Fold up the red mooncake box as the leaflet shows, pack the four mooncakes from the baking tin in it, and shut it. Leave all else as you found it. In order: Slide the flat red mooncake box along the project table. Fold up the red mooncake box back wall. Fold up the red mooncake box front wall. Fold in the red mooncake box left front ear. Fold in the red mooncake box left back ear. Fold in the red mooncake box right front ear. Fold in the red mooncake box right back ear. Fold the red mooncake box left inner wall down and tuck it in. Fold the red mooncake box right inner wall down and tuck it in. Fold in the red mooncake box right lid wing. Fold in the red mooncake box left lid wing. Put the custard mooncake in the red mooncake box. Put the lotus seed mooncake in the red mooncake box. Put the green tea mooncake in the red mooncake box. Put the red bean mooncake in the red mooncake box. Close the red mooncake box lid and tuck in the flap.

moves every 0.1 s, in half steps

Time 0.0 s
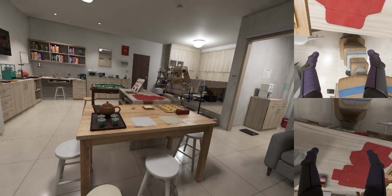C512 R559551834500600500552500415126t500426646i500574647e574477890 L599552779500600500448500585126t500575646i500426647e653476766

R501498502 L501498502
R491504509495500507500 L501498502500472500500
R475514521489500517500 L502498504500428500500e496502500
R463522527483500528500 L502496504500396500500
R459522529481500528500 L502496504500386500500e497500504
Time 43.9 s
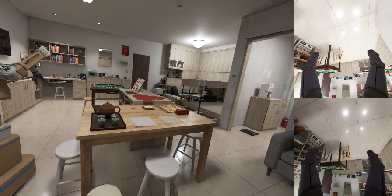C512 R210564598498582557400500496126t500426646i500574647e257481544 L110563593498582557400500496126t500575646i500426647e067483537

B510502491
B513502489
B516503486
B520504484
B523504481
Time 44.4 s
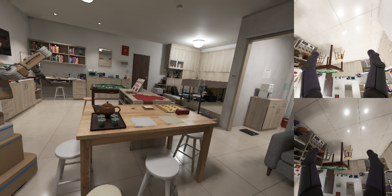C512 R214564603500582557400500500126t500426646i500574647e258481548 L114564603500582557400500500126t500575646i500426647e068484549

B526504478
B528505476
B531505474
B533505472
B536506470
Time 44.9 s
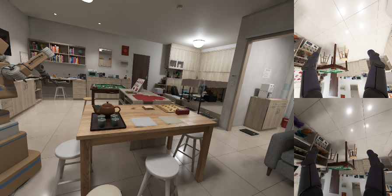C512 R221564614505582557400500509126t500426646i500574647e261481554 L122564623505582556400500509126t500575646i500426647e071484572

B538506468
B541506466
B543506464
B544507463
B545507462
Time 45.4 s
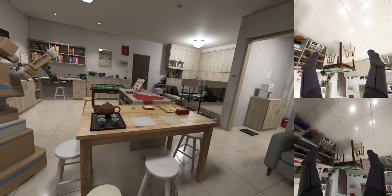C512 R233564627512582556402500521126t500426646i500574647e265481563 L136564648512582555402500521126t500575646i500426647e079484605

B548507460
B549507459
B549508459
B550508458
B552508457
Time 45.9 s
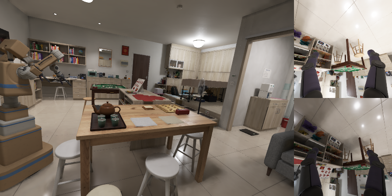C512 R250564641521582554407500536126t500426646i500574647e272481573 L156564676520582553407500536126t500575646i500426647e094483642

B552507457
B552507456
B552507456
B551508457
B550508458
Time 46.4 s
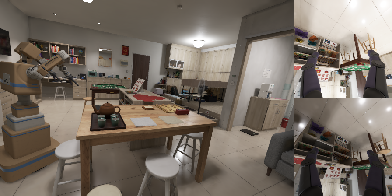C512 R268564652528582550413500549126t500426646i500574647e280481582 L180564700528582549413500549126t500575646i500426647e116484678

B550507458
B550507458
B548507460
B547507461
B545507462
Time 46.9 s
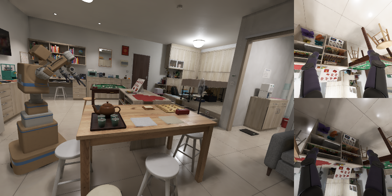C512 R289564661536582545422500562126t500426646i500574647e290481589 L211564723535582544422500563126t500575646i500426647e141483709

B543507464
B543507464
B539506467
B537505469
B535505470
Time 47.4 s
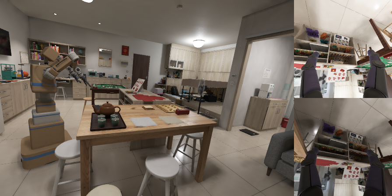C512 R307564665541582540430500572126t500426646i500574647e298481594 L237564737541582539430500572126t500575646i500426647e166483732

B533505472
B530505474
B528505477
B526505479
B522504482
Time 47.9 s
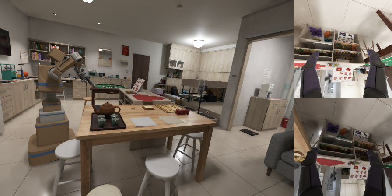C512 R320564667545582536437500578126t500426646i500574647e305481597 L257564745544582536437500578126t500575646i500426647e186483746

B518503484
B515502487
B513502489
B510502492
B507502494
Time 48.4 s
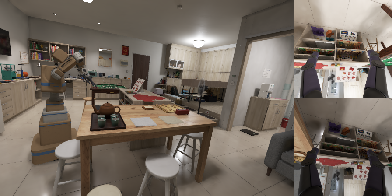C512 R327564667546582534441500581126t500426646i500574647e308481599 L268564748546582533441500581126t500575646i500426647e196483753

hold
hold
hold
hold
hold
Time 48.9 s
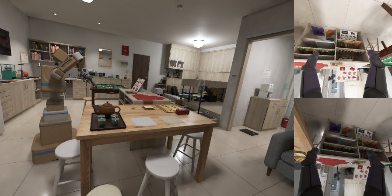C512 R327564667546582534441500581126t500426646i500574647e309481599 L268563748546582533441500581126t500575646i500426647e197483754

R499496498 L499496498
R497484499e521512500 L499484498e507512517
R497466499e535516501 L496466497e512514530
R499452498e539510504 L497452499e513508532
R499444498e530500504 L497444499e513498523
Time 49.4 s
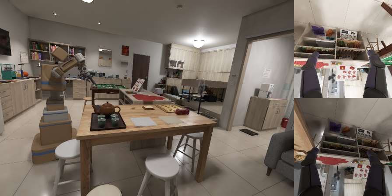C512 R327558668546582534441500581126t500426646i500574647e314483598 L268557749546582533441500581126t500575646i500426647e198485758

R497446499e522494506 L499446498e510490515
R497452499e517490506 L499450498e509480509
R499456498e510480506 L499456498e506470503
R499456498e505470504 L497456499e503464501
R497466499e503470505 L499466498e503468501
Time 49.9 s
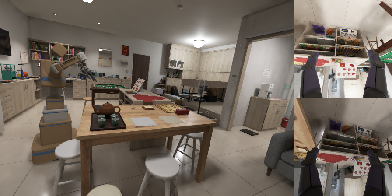C512 R327545667546582533441500581126t500426646i500574647e317478599 L268545749546582533441500581126t500575646i500426647e200478760

R497480499e503478505 L499480498e505478502
hold
hold
hold
hold
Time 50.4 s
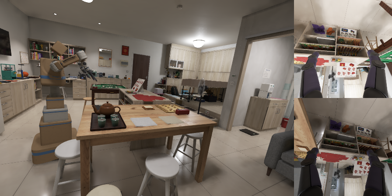C512 R327543668546582533441500581126t500426646i500574647e318475600 L269543749546582533441500581126t500575646i500426647e200475760

R532514500498500492500e500500500 L524518530509502500500e513508499
R570534503495500487500e499498503 L551540563518504499500e529530502
R590544505493500483500e499500507 L567554580522504499500
R590542505493500483500e507516512 L564552579524504498500
R586540503493500483500e514530513 L561550578524504498500
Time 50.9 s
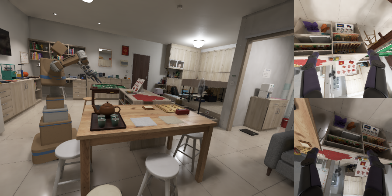C512 R344552669555578530442510581126t500426646i500574647e318475601 L281553763547577543444489582126t500575646i500426647e207483761

R588540502493500483500e523550513 L561550578524504498500
R588542502495500482500e523554513 L563552577524506498500
R589544504495502482500 L564552579526506497500
R589544504495500482500 L564552579526504497500
R589544504493500483500 L558548576523504496500
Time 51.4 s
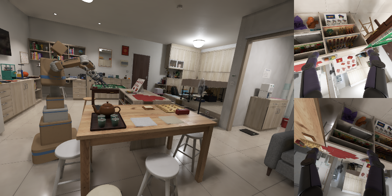C512 R368563670565572525444523580126t500426646i500574647e322487605 L298567784549567556447472580126t500575646i500426647e216496759

R588542502493500483500 L535528547514504497500
R582540503495500482500e510560522 L512508518
R550522500498500488500e507544512
L497496499502500499500
R502496499 L497496499
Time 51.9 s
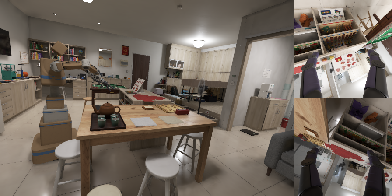C512 R384571670572566521447532579126t500426646i500574647e324497608 L303571790550563559448468579126t500575646i500426647e219501758

hold
hold
hold
B501500500
B504499499
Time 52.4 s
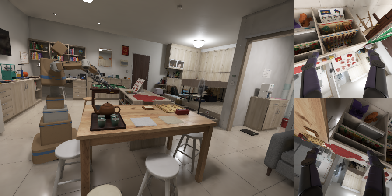C512 R384571670573565521448532579126t500426646i500574647e324497608 L303571791550562560448467579126t500575646i500426647e219501758

B507499498
B509498498
B512498498
B514497497
B517497496
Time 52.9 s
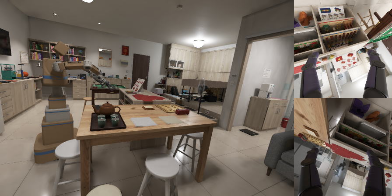C512 R390571671573565521448532579126t500426646i500574647e329497609 L310571792551562559448467579126t500575646i500426647e225501760

B520496495
B522496495
B524495495
B527495494
B529494493
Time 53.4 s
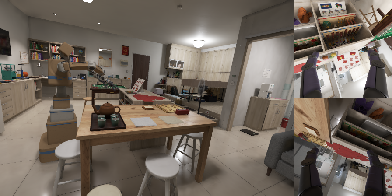C512 R402571673573565519450532580126t500426646i500574647e339497612 L325571796552562558450467580126t500575646i500426647e238501765

B531494493
B533493493
B534493493
B536493492
B538493491
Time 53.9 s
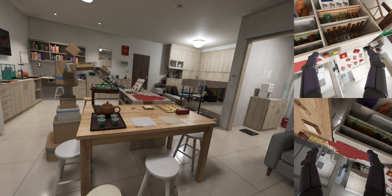C512 R420571675574565517452532582126t500426646i500574647e355497616 L346571800554562557452467581126t500575646i500426647e258501772

B539492491
B541492491
B542492491
B543491490
B545491490
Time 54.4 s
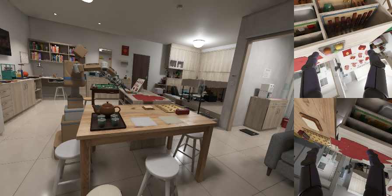C512 R439571677574565515455532583126t500426646i500574647e374497620 L369571804555562555455467583126t500575646i500426647e282501779

B545491490
B544491490
B544491490
B545491490
B547491490
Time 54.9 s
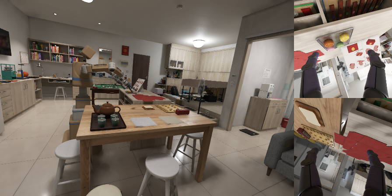C512 R464571678575565512458532585126t500426646i500574647e395497624 L399571808558562553458467585126t500575646i500426647e309501786

B546491490
B545491490
B544491490
B545491490
B543491490
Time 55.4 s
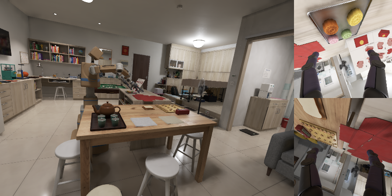C512 R485571679575565510461532586126t500426646i500574647e416497627 L425571811559562551461467586126t500575646i500426647e336501792

B541491491
B541492491
B540492491
B538492491
B537493492
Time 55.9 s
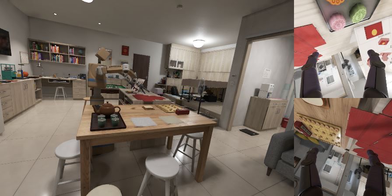C512 R508571678575565507464532588126t500426646i500574647e435497628 L452571812561562549464467587126t500575646i500426647e361501796

B536493492
B534493493
B531494493
B529495493
B527495494
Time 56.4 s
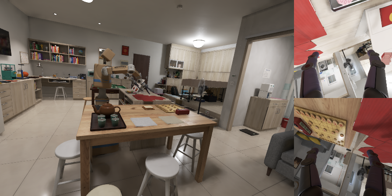C512 R524571678575565505466532588126t500426646i500574647e450497630 L472571813562562547466467588126t500575646i500426647e381501800

B525495495
B523495495
B520496495
B517496496
B515497497
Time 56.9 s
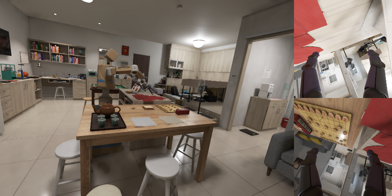C512 R535571677576565504468532589126t500426646i500574647e461497630 L485571813563562546468467589126t500575646i500426647e394501801

B512498497
B509498498
B507499499
hold
hold
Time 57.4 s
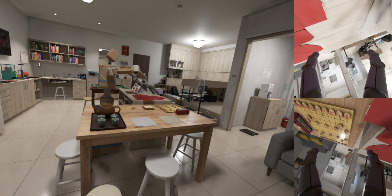C512 R539571677576565503468532589126t500426646i500574647e465497631 L489571813563562546468467589126t500575646i500426647e399501802

hold
hold
hold
hold
R499518503t500501500i500499500 L502518499t500499501i500502501
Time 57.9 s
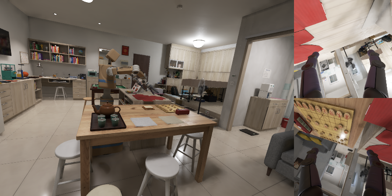C512 R538571677576565503468532589126t500426646i500574647e465497631 L489571813563562546468467589126t500575646i500426647e399501802

R501538506t500506502i500491503 L504540498t500494502i500509503
R505550509501498497500t500504500i500496500 L505550497501500497500t500496500i500505500
R505550509t500505502i500492503e505552509 L507550496t500495501i500508502
R502550508t500513503i500481504 L507550496t500488503i500519504
R501550506501500497500t500502499i500499498 L505550497501502497500t500498499i500501499
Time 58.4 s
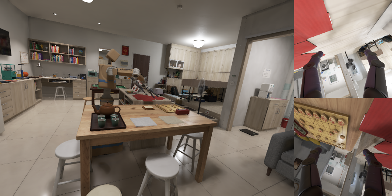C512 R540584679576565504468532589114t500433648i500564650e466507633 L491584813564562546468467589114t500567648i500437649e402510799

R501542506 L504544498t500500498i500497497
R499538507t500497497i500508496 L503540496t500503497i500493496
R498530505t500501499i500501498 L502530495t500498499i500499498
R497524504t500504500i500496500 L500522496t500493501i500508501
R496520505t500505500i500493501 L497520495t500484502i500523502
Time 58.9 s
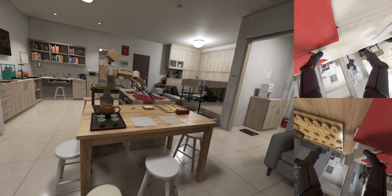C512 R541595681577564504468533589109t500436646i500562647e466515637 L493595812565561546468467589105t500562647i500440648e403518797

R495520503t500513501i500482502 L497518495t500497500i500504500
Rt500502501i500495501 L496514497t500491500i500512501
R497502499t500508501i500487501 Lt500507498i500488498
Rt500494499i500509498 Li500485498
Li500482497
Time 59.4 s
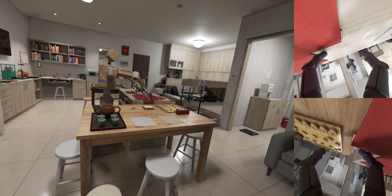C512 R540597681577564504468532589094t500443647i500553648e465517638 L493596811566560545468469589095t500560646i500448648e403520796

Li500482497
Li500481497
Li500481496
Li500479496
Li500478495
Li500477495
Li500476495
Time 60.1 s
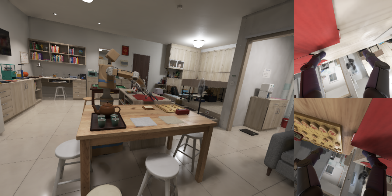C512 R540597681577564504468532589106t500438646i500560646e465517638 L493596812566560545467469589100t500561646i500445647e403519796

Li500476494
Li500475494
Li500475493
R492494498 L490508490501500506500i500475493
R484490495499500503500 L482502487i500475493
R475488491498502505500 L466500484501498511500e502488499
R465488487498502508500 L453500480499498514500i500483495e501484502
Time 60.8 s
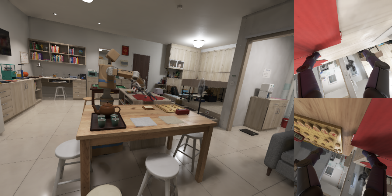C512 R537596680575566503468532589106t500438646i500560646e466516636 L489595810563563545466470589118t500561646i500427643e403518798

R457490485496502509500 L445500478498496517500i500490497
R454492482494502510500e502482495 L439502476498496517500i500496499
R452494483495504512500 L439502476498496517500i500501500
R449496482495504512500 L437502477498494517500i500505501
R448498481495504512500 L437502477499494519500i500508502
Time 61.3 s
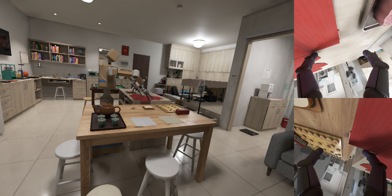C512 R524595675569573499467533589106t500438646i500560646e466511633 L475595804553572545465470589120t500562646i500426643e401514801

R450496480493502513500 L437500477499494519500i500509503
R449496482493502513500 L438500479498494517500i500510503
R448496481493504513500 L437502480498494517500i500509503
R449496482495504512500 L439502481498494517500i500508502e506492494
R449496482495502512500 L438500479498494517500i500506502e511476487
